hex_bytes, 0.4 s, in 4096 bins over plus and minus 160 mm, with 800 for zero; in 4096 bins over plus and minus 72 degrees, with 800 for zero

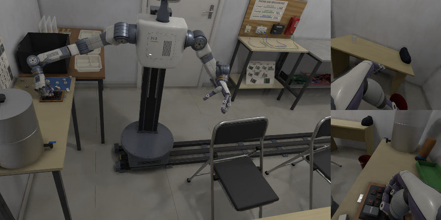R -597 928 1211, 51 86 3, 7 0 -100, 0, tips 18 37 106, 18 57 108, 6 44 74, -10 40 66, -21 39 60. L 339 680 950, -60 56 -57, -65 7 76, 96, tips 15 12 123, 21 -106 124, 4 -106 125, -13 -107 122, -28 -104 102. Base. Camera 955, 8 62 78, 99 -13 0

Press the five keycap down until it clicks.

7C780685F800800800FFF80A8227E28157B17DC8017FE7E18017FF7DD7FC8007D9800800800800800800000800800800800800800800800800800800800800800800800800800
